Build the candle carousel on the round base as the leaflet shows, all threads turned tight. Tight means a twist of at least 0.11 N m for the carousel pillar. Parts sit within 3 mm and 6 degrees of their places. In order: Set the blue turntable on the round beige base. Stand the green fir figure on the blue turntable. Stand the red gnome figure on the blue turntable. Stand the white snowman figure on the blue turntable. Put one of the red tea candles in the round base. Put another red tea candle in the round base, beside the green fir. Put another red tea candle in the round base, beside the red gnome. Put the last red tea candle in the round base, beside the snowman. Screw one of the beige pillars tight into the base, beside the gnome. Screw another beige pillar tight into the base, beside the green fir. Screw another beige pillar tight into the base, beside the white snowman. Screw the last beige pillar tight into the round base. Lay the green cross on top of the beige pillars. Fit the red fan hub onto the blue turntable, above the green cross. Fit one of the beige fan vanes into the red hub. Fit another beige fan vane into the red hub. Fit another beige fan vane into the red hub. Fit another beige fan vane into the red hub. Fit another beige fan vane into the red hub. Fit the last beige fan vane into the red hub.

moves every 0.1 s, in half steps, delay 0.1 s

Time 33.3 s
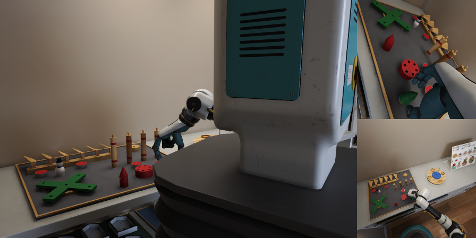C512 R492582478500600500404500527044t515517624i524576625m506577625r490540566l478539559e579559431

R500518498t500502500i500497500m500497500r500500499
R498502500t500504500m500498500
Rt500499500i499500500m501500500r500500501
R498498498i499500500m501500500
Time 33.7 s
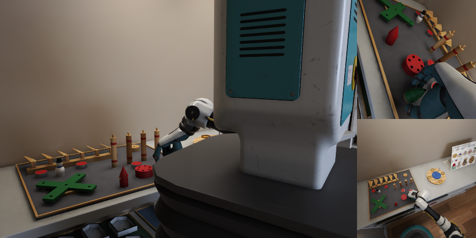C512 R492590478500600500404500527039t515520624i524574625m506574625r490540566l478539559e578561428

Rt500504500i500495500m500495500
Ri501495500m500495500
Ri501495500m500495500
Rt500504500i500495500m500495500
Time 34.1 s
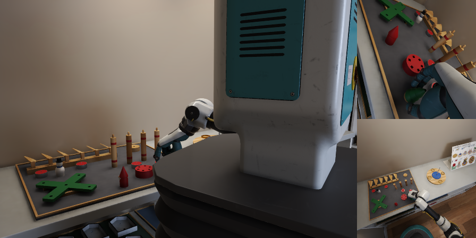C512 R492590478500600500404500527031t515524624i524570625m507570625r490540566l478539559e578561428

Rt500504500i500495500m500495500
Rt500504500i500495500m500495500
Rt500504500i500495500m500495500
Rt500504500i500495500m500495500
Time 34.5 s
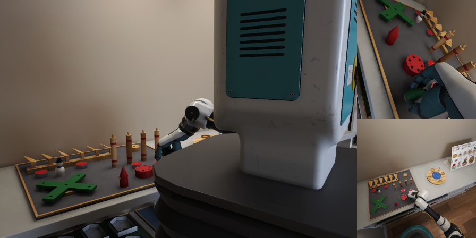C512 R492590478500600500404500527022t515528624i524564625m507564625r490540566l478539559e578561428

Rt500501500i500499500m500499500
Rt500506498i499499499m500498499r500500499
Rt501510497i499497499m499497498r500500497l501500498
Rt501511497i499496499m499495498
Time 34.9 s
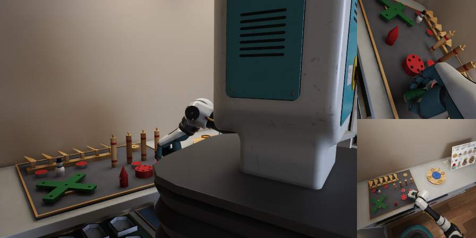C512 R492590478500600500404500527020t515528624i524563625m507564626r490540566l478539559e578561428

Ri499494499m500494498r500500497l501500497
Rt500506499i499496499m500495498r500500497
Rr500500497l500500498
Rr500500497l500500498
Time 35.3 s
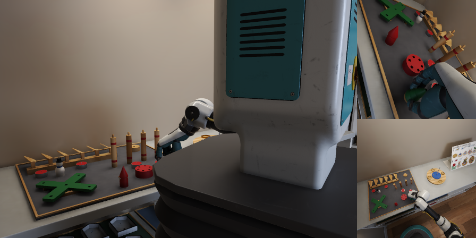C512 R492590478500600500404500527019t515529624i524562626m506564625r490540563l479540556e578561428

Ri500497499m500496499r500500497l500500498
hold
R500484504r500501498l500501498
R503462516500498500500
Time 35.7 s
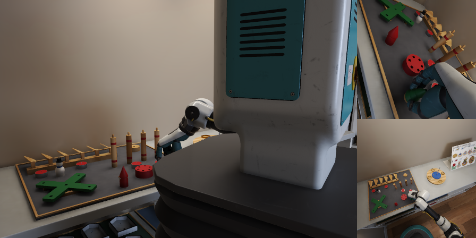C512 R492590478500600500404500527019t515529624i524562625m506563626r490540559l479540553e578561428

R506442540500496500500
R513434565500494500500m500496498r499502499l500501500
R518432583500494500500
R521432591500494500500
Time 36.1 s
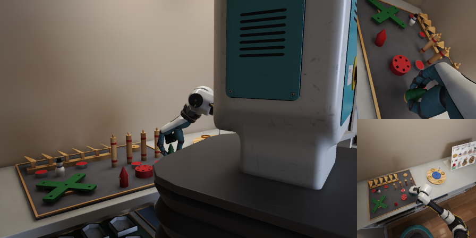C512 R494579488500600501403500524019t515529624i524562625m506563625r490542558l478541552e582553440

R519434593500494500500
R519434593500492500500
R519434595500492500500t501509498m500495498l500500499
R519436593500494500500t501510498i499496499r500501499
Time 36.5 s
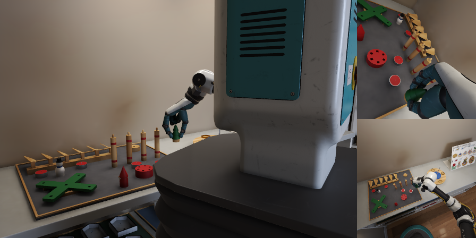C512 R498567507500600500402500519019t515529624i524562625m506563625r490542557l478541552e585538457

R519436595500494500500
R519436593502492500500
R521434595502492500500m499494498r500500499
R521436593502494500500
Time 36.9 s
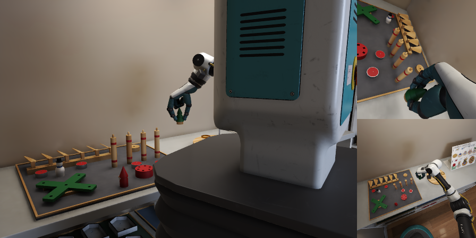C512 R502554526500600500401500514018t515529624i524562626m507563625r490543557l478541551e577529465

R518442583502494500500
R513450569502494500500
R508464544
R505480518
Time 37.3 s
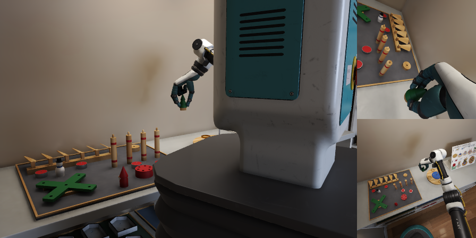C512 R505544542499600500400499510018t515529624i524562626m506563625r490543556l478541551e561521472

Rt501508498m500495498
Rt501506498i500497499m500496498
hold
R500496496500500500500r500500501
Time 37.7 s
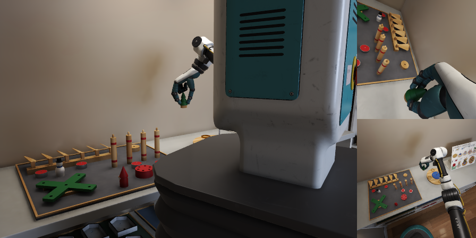C512 R505543544500600501400500510019t515529624i524562625m506563625r490543556l478541551e558519473

Ri499497499l501500501
B501497497
B504486489
B508472477
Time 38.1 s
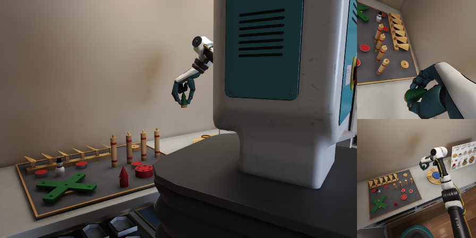C512 R506543544500600501401500510019t515529624i524562625m506563625r490543557l478541552e558519474

R506502508 B510461468
R506504510498500500500 B512454463
R504500504 B513452462
B511458465
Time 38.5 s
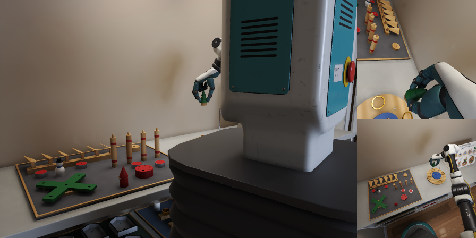C512 R528543561500600500402500518019t515529624i524562625m506563625r490543557l478541552e573518486

B508468473
B505482485
hold
hold
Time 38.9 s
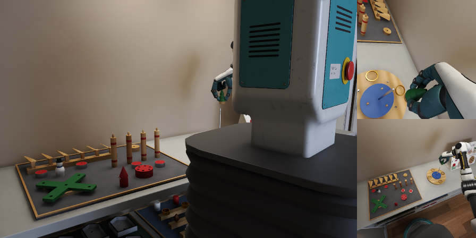C512 R550544575500600500404500526019t515529624i524562625m506563625r490543557l478541552e589519496

hold
hold
hold
hold
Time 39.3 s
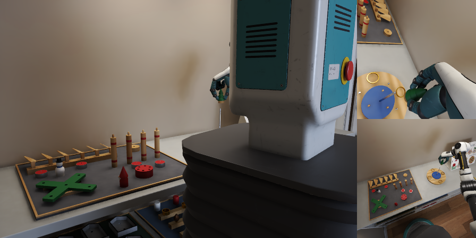C512 R549543574500600500403500526019t515529624i524562625m506563625r490543557l478541552e588518496

Rt499507499
hold
hold
hold
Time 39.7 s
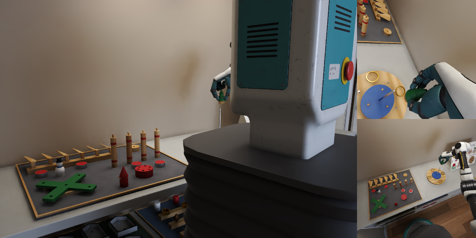C512 R549543574500600500403500526019t514529624i524562625m506563625r490543557l478541552e588518496

hold
R502522498
R502550496502500502500
R504578496502500504500
